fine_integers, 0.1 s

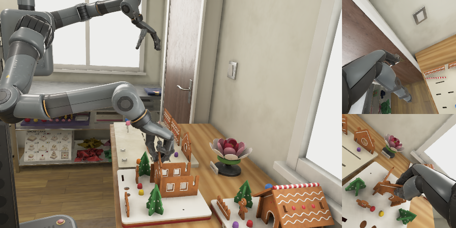R 380 -620 135, 3 -1 -100, 97 -22 3, 1, tips 17 37 124, 24 55 125, 6 55 125, -14 42 56. L 606 36 428, 0 0 -100, -100 0 0, 96, tips 17 13 122, 29 -106 123, 6 -107 125, -18 -107 121. Base. Camera 28 -1312 513, 46 84 -29, 88 -46 8
37968,-62048,13463,24383,19399,316,109,1680,3721,12371,2418,5485,12493,560,5474,12451,-1351,4222,5628,60577,3578,42843,22216,-22211,-9,9600,1685,1264,12196,2906,-10597,12349,560,-10689,12459,-1799,-10703,12099,0,0,0

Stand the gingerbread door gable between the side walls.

37981,-62067,12940,24387,19402,318,0,1918,5032,11962,2319,4704,12203,560,4941,12209,-1351,4322,5628,60578,3592,42840,22216,-22210,-7,9600,1684,1263,12196,2906,-10597,12349,560,-10689,12459,-1799,-10703,12099,1,-2,-1
